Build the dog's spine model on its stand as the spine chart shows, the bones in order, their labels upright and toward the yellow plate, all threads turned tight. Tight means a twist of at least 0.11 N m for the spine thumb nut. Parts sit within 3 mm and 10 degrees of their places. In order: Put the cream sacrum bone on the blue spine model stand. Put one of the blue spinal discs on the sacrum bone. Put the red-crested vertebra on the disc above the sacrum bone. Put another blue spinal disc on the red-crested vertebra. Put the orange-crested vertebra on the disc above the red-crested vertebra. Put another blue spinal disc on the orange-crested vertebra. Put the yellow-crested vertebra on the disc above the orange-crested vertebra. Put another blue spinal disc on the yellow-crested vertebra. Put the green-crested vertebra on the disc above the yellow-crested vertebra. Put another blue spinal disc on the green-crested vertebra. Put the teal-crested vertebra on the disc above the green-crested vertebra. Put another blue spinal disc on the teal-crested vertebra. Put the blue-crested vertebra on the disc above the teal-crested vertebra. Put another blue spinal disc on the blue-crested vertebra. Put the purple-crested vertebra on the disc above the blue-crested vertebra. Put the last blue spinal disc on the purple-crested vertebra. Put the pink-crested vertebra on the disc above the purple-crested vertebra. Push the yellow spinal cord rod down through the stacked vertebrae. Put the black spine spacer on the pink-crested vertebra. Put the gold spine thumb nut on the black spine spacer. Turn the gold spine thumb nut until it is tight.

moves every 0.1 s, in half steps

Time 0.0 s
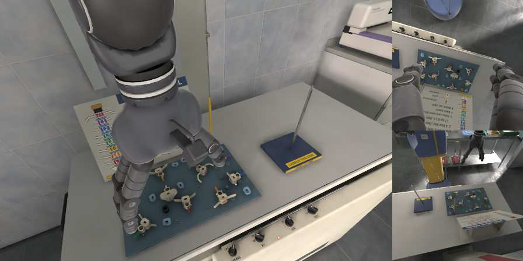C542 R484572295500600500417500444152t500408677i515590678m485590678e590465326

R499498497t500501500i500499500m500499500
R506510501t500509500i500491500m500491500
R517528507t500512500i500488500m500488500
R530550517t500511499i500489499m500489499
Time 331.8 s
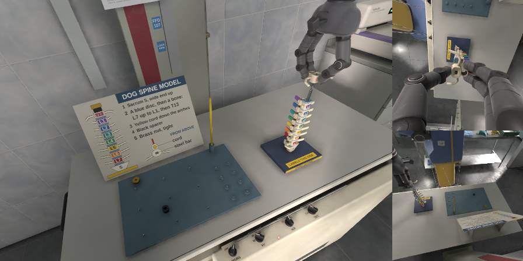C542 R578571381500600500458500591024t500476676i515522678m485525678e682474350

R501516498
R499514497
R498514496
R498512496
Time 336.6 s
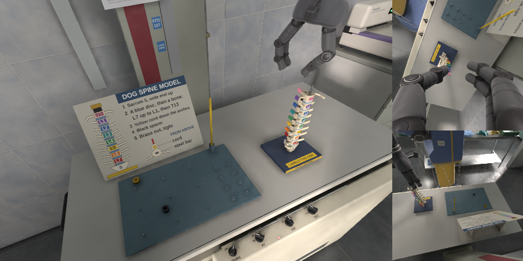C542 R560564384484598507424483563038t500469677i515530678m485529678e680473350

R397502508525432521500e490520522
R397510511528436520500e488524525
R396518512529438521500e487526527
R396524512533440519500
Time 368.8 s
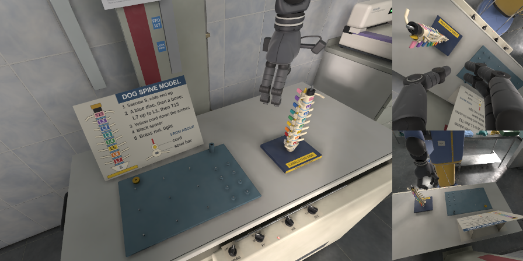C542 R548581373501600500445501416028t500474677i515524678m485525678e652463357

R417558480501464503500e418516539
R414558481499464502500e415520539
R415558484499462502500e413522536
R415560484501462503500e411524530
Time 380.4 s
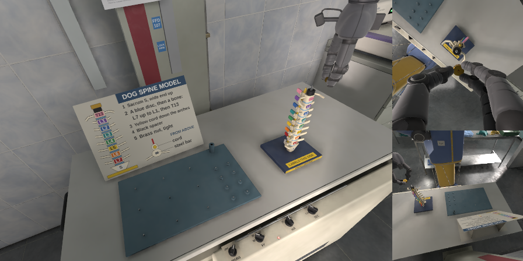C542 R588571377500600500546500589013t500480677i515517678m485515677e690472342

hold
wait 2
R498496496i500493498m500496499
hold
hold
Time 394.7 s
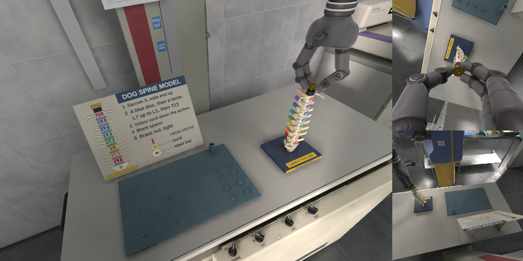C542 R578578380500600500445500584014t500480676i515516677m485516677e683480354

R497498498501548498500
hold
hold
hold
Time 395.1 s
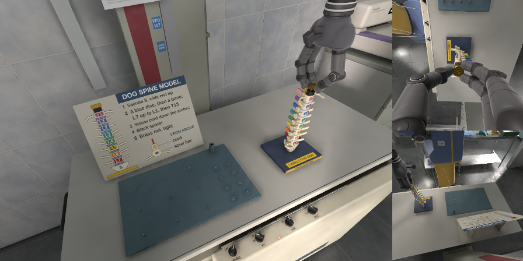C542 R578578380501600500465501594014t500480676i515516677m485515677e682480354

Rt500504499i500498500
Rt500501500i500499500m500499500e504494493
Rt500499500i500501500m500501500
Rt500498500i500503500m500503500e507496492
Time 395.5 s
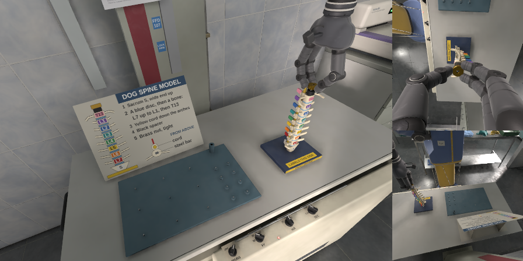C542 R578578380501600500464500593016t500478677i515517677m485516677e682478353

Rt500497500i500505500m500505500
Rt500497500i500505500m500505500
Rt500497499
Rt500499499i500503500m500503500
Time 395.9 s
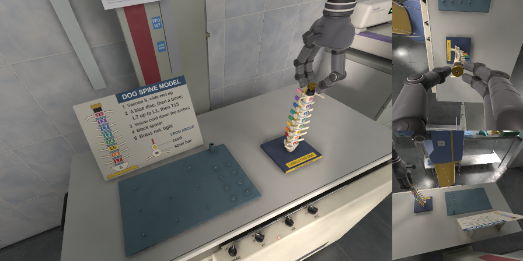C542 R578578381501600500464500593024t500474676i515522677m485521677e682478353

Rt500499500i500502501m500503501
Ri500502501m500503501
Ri500502501
hold
R499498497500486500500m500501500e503490490
R499498497500452500500e503482486
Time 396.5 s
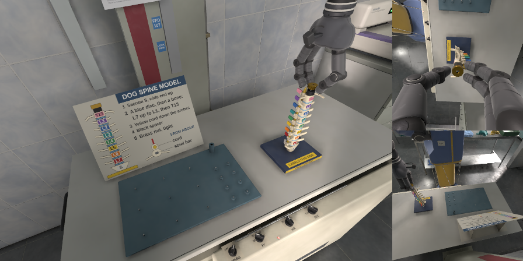C542 R578578381500600500461500592028t500474676i515524678m485524678e682477352

R499496495500422500500
R499496495500408500500e505496496
R499498497499404502500e504496493
R498496499499404502500
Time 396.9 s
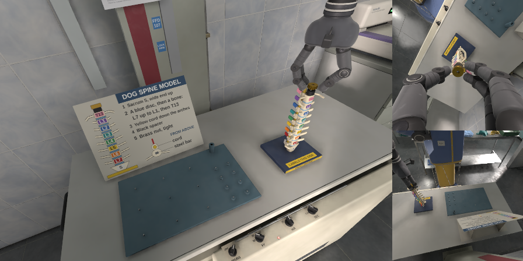C542 R578578380500600500414500551028t500474676i515524678m485525678e682474351

R499496497500402500500e502496497
R499498497500402500500
R499498497500404500500e505496496
R499498497500406500500e508508502
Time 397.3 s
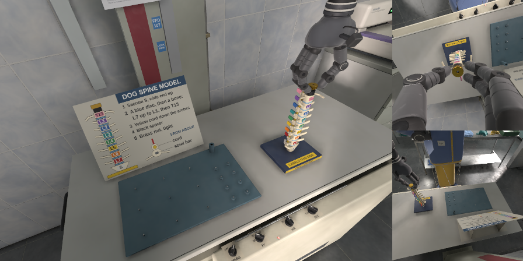C542 R578578381500600500402500482028t500474676i515524678m485525678e681473350

R498496496502402501500
R498498496500402500500
R499496497500402500500e502498497
R499496497500402500500
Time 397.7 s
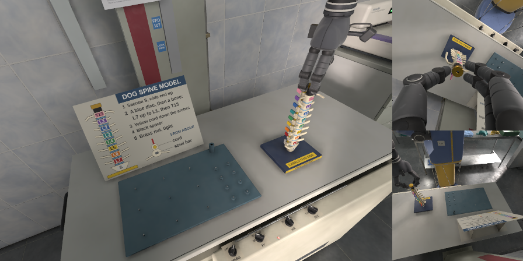C542 R578578381500600500438500421028t500474676i515524678m485525678e681473350

R499496495500402500500e503494495
R498498496500402500500
R499498497500402500500e503496495
R501498498499400502500
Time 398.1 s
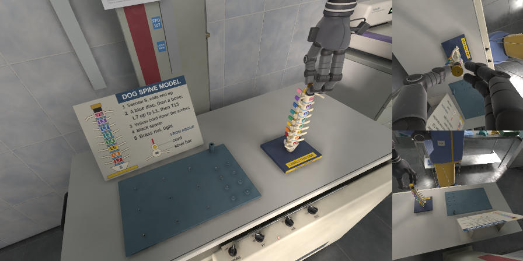C542 R578578381500600500507500400028t500474676i515524678m485525678e681471349

R499496497499402502500e504494493
R498496496500402500500
R498496496502402501500e499492495
R499498497500402500500
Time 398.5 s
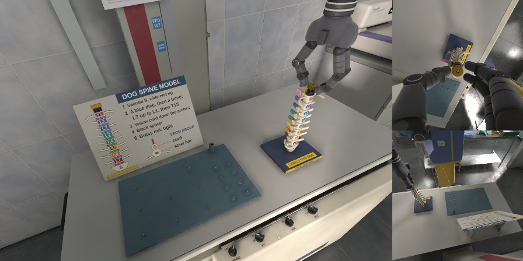C542 R578578381500600500571500430028t500474676i515524678m485525678e680469347

R500496496500402500500e503496495
R499496497499402502500
R499496497499400502500e502494492
R499498497500400500500
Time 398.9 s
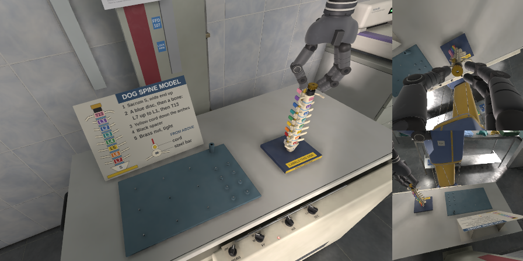C542 R578578381500600499600500495028t500474676i515524678m485525678e680467346

R498498496502402501500e499492495
R498498496500402500500
R500496496500402500500e501494494
R499496497499400502500
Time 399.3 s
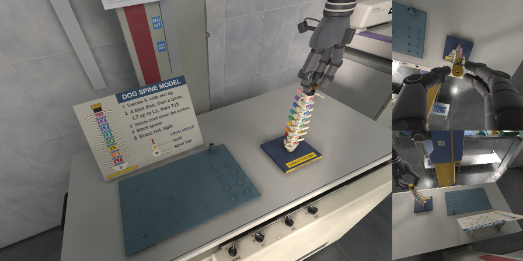C542 R578578381500600500577500563028t500474676i515524678m485525678e678465345

R499496497499402502500e501494494
R499498497500414500500
R498498496500450500500
R498498496500484500500
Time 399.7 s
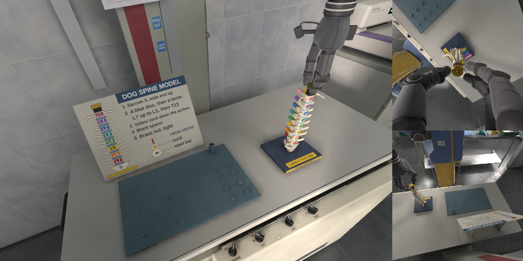C542 R578578381500600500532500595028t500474676i515524678m485525678e678463344

hold
hold
Rt500505500i500494500m500495500
Rt500506500i500496500m500496500
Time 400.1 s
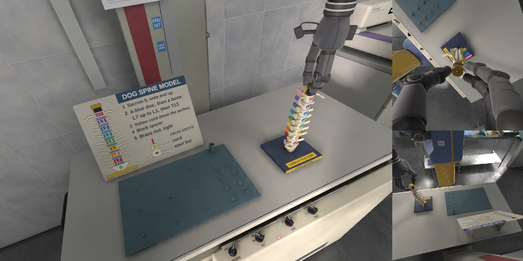C542 R578578381500600500529500596024t500476676i515522678m485522678e678463343

Rt500503499i500497499m500498499
Rt500505498i500496498m500496499
Rt500506497i500495498m500496498
Rt500506498m500496499
R499496497t500506498
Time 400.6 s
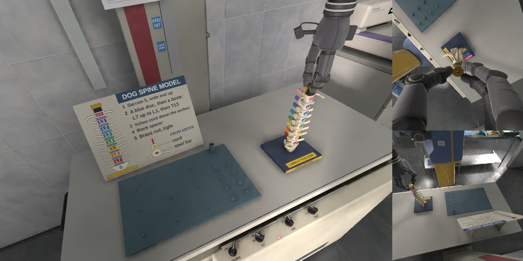C542 R578578380500600499530500596016t500479676i515517676m485517676e678463344

Rm500498500
R499496497500512500500t500506498i500498500
R499496497500548500500e514524512
R498496499500582500500i500497500
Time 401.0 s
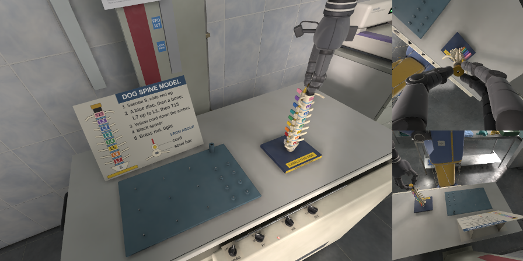C542 R578578380500600499551501586014t500480675i515517677m485517676e679465344

R500498500501596498500i500497499m500498499
R501496498501598498500t500506498e507514508
R501496498501600498500m500498500
R501496498501600498500m500499500e508512507
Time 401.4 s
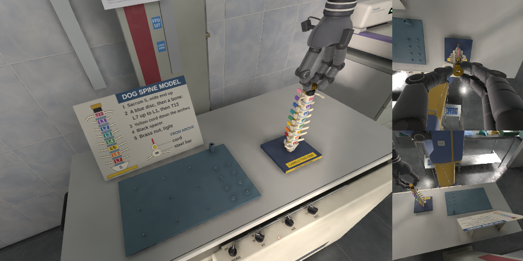C542 R578578381500600499592500539014t500479676i515516677m485516676e680468347

R501498498501600498500
R499498497501600498500e506510506
R502496497500598500500
R502496497501598498500e509514505
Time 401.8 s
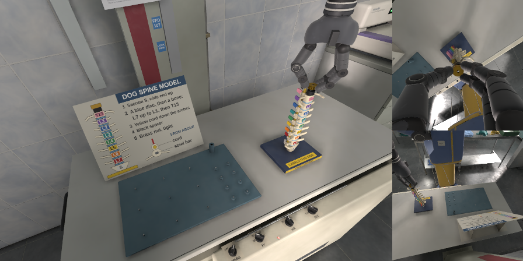C542 R578578381499600499592500460014t500479676i515516677m485516676e681470348

R502498497501600498500
R500498496501602498500e505510507
R500498496500600500500
R500496496501598498500e506510506
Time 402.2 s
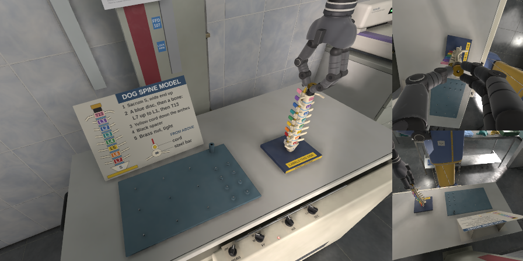C542 R578578381499600500541500409014t500479676i515516676m485516676e682472349

R502498497501598498500
R500496496501598498500e504510505
R500496496500600500500t500507498
R500498496500600500500e501510505
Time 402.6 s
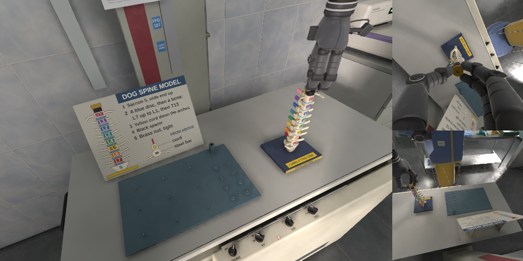C542 R578578381499600500470500405014t500479676i515516677m485516676e682474350

R500498496500600500500
R499496495501598498500e503510506
R499498495499598497500i500497499m500498499
R497496494498600499500e503510506
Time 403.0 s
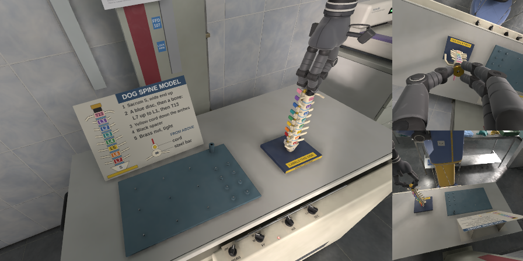C542 R578578381500600500414500448014t500480676i515516677m485516676e682475351

R499496495500600500500
R499496495500600500500m500498500e507512504
R498498496500600500500
R498496496501598498500e504510505
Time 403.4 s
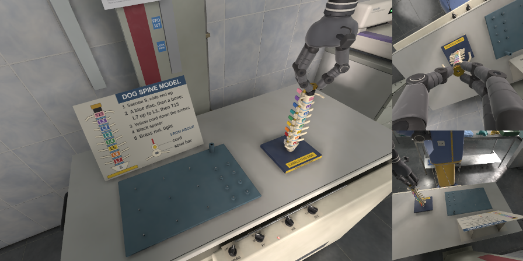C542 R578578381500600500402500520014t500480676i515516677m485516677e682477352

R498496496501598498500
R498496496500598500500e504510505
R497498498500600500500
R497496498500598500500e507512504
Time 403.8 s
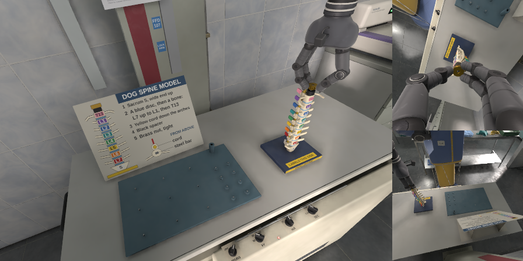C542 R578578380500600500440501580014t500480676i515516677m485516677e682478353

R497496498500580500500
R498496499502542501500
hold
hold
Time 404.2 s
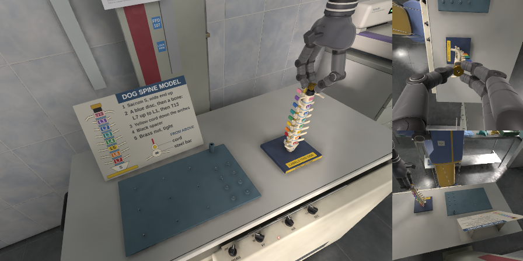C542 R578578381500600500464500593015t500479676i515516677m485516677e683480353

Rt500506498
R498498499t500502500i500499500m500499500
Rt500499500i500501500m500501500
Rt500498500i500502500m500502500
Rt500497499i500504500m500504500
Rt500497499i500504500m500504500
Rt500498500
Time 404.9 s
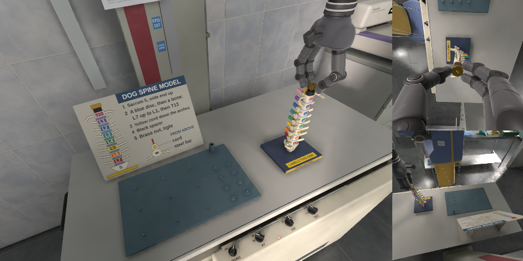C542 R578578381500600500464500593022t500475676i515520677m485520677e683480354

Ri500503500m500503500
Ri500503501m500504501
Rt500499500i500503501
R499498495500496500500i500503501m500503501
R498498496500464500500e501498498
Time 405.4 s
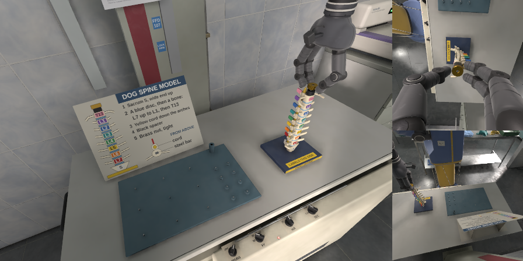C542 R578578381500600500463500593027t500474676i515523678m485524678e683480354

R499496497500426500500
R499496497500404500500e499496497
R498498496500400500500
R498496496500402500500e500496496
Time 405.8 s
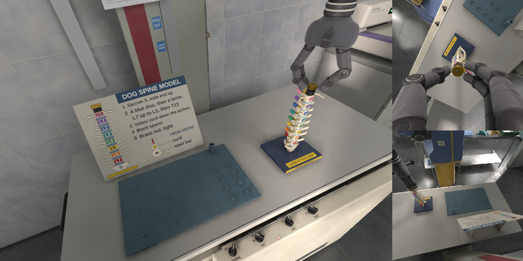C542 R578578381500600500415500553028t500474676i515524678m485524678e682478353

R499496497500404500500
R500496496500402500500e503496495
R500498496500402500500
R499498497500402500500e502496497
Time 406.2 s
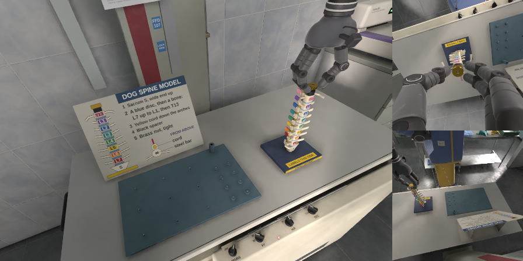C542 R578578380500600500401500484028t500474676i515524678m485524678e682476352

R499498497500402500500
R498496496500400500500e505496496
R498496496500402500500
R499496497500402500500e503496495
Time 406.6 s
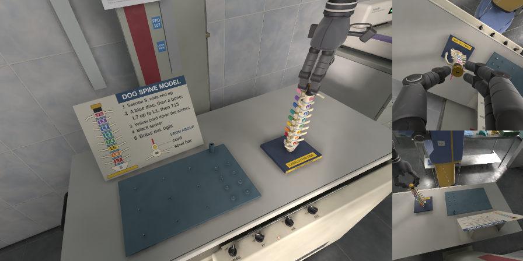C542 R578578381500600500437500422028t500474676i515524678m485524678e682475351

R499498497499402502500
R499496497499402502500e503496495
R499498497500402500500
R498496496502402501500e500494496
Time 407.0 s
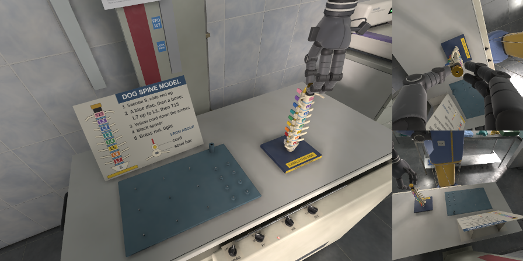C542 R578578381500600499505499400028t500474676i515524678m485524678e681473350

R498498496502402501500
R499496497500402500500e503496495
R499498497500400500500
R499496497500402500500e503494495
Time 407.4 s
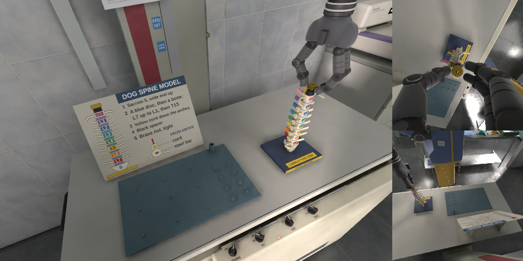C542 R578578381500600500571500429028t500474676i515524678m485524678e681471349

R499496497499402502500
R498496496499402502500e503494495
R499498497500402500500
R500498496502402501500e499492493
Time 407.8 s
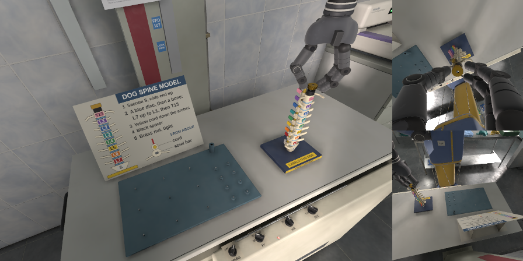C542 R578578381500600499600500494028t500474676i515524678m485524678e680469348

R498498496500402500500
R498496496500402500500
R499496497499402502500e501496494
R499498497499402502500
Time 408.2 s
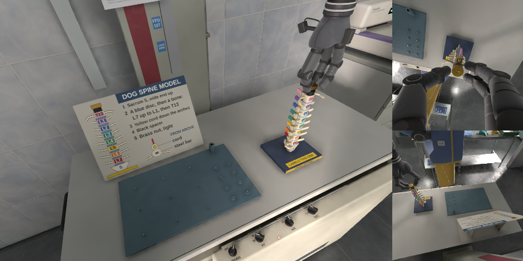C542 R578578381500600500579500562028t500474676i515524678m485524678e679467346

R500496496500402500500e501494494
R500498496500412500500
R499496497500444500500
hold
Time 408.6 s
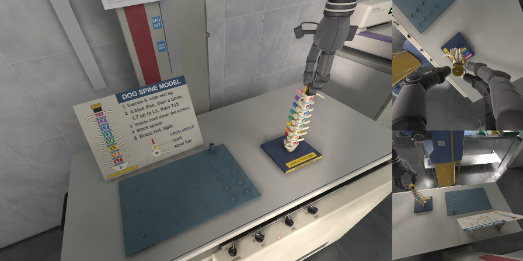C542 R578578381500600500530500595028t500474676i515524678m485524678e679466345

hold
R498498496
Rt500508500i500491500m500491500
Rt500511500i500489500m500489500
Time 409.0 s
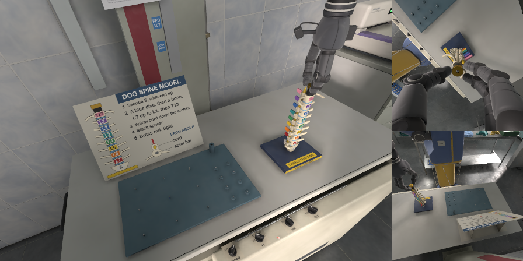C542 R578578381500600500529500596021t500477676i515521678m485520678e679466345

Rt500504500i500498500m500498500
Ri500501499m500501499
Rt500503498i500500499m500500499
Rt500505497i500497498m500497498
hold
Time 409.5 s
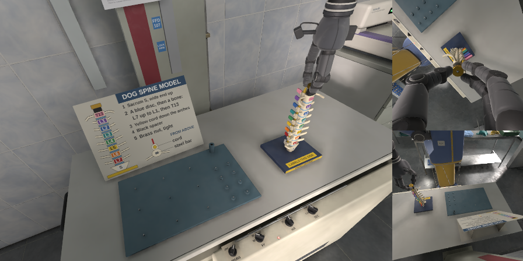C542 R578578381500600500529500596017t500478676i515518677m485518677e679466345

Rt500507498i500496499m500496499
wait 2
R499496497500526500500t500507498e514526515
R499496497500564500500
R501498498500590500500i500497499m500497499
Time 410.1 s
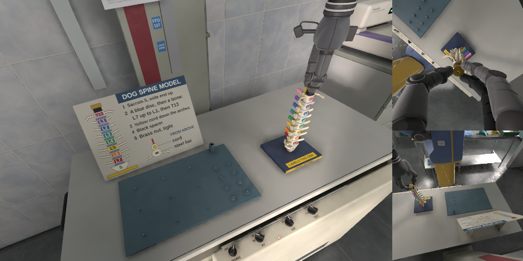C542 R578578380500600499549501587014t500479676i515516677m485516677e680469347

R499496497501598498500
R499498497501600498500t500507497
R501498498501600498500e508516507
R501496498501598498500
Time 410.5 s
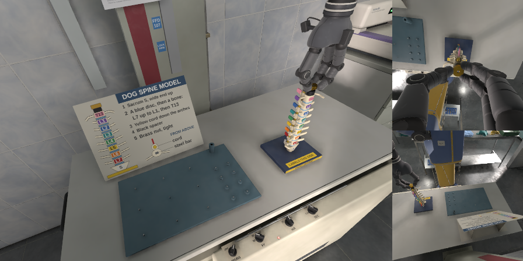C542 R578578380500600499595500533014t500479676i515516677m485515677e681472349

R501496498501600498500e506510506
R501498498501598498500t500508498
R500496496501598498500m500498500e509512505
R500496496501596498500e506508501
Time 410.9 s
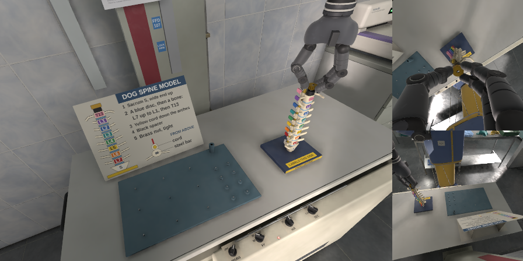C542 R578578381500600499592500462014t500479676i515516677m485515677e682474350

R502498497501598498500e503496495
R502498497501598498500
R500496496501598498500e505506503
R500498496500598500500t500508497
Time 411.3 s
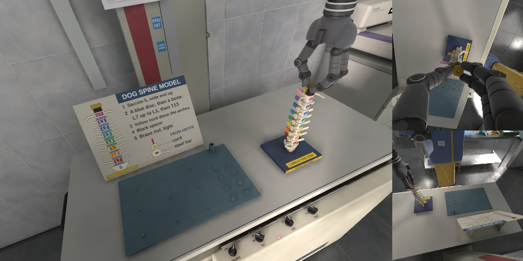C542 R578578381500600500545500411014t500479677i515516677m485515677e682474350

R500498496500600500500e504510505
R500498496501598498500
R501496494501598498500m500497499e501508505
R501498494501598498500
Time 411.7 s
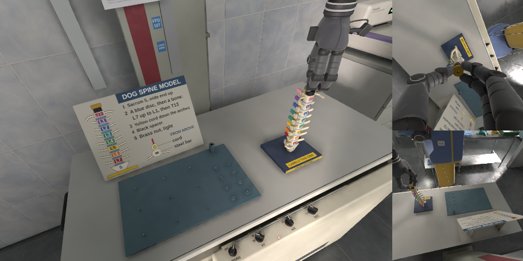C542 R578578381500600500473500404013t500480676i515516677m485515677e682475351

R499498495500598500500e504512505
R499498495500598500500
R499496495500600500500e503512506
R499498495500600500500
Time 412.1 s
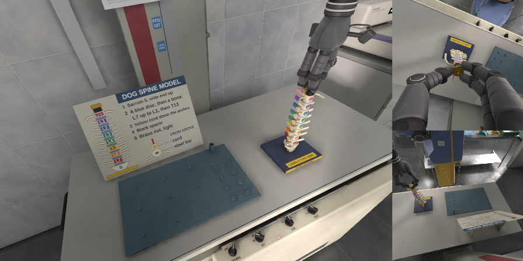C542 R578578381500600500416500446013t500480676i515516677m485515677e683477352

R499498495500600500500e501510505
R499496495500600500500
R498496496500600500500e501510505
R498498496500598500500
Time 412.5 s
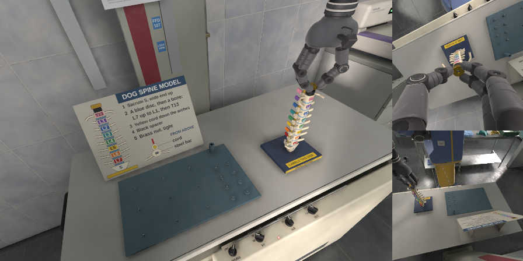C542 R578578381500600500401500516013t500480676i515516677m485515677e683478353

R498496496500598500500e500510504
R498496496500598500500
R498496496500600500500e500510504
R497498498500598500500
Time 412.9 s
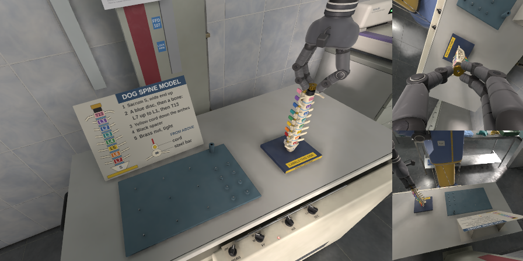C542 R578578380500600500437500578013t500480676i515516677m485515677e683480354

R497496498500570500500
R498496499500532500500
hold
hold
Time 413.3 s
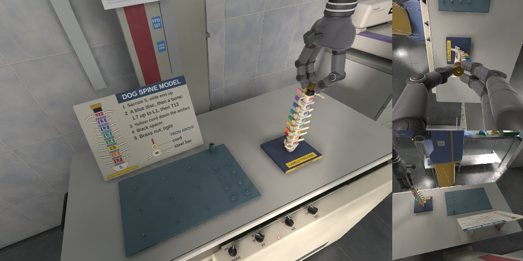C542 R578578380500600500465500594013t500480676i515516677m485515677e683481354

Rt500505498i500498500m500498499e502498497
Rt500501500i500499500m500499500
Rt500499500i500501500m500501500e499490493
R499498497t500498500i500503500m500503500
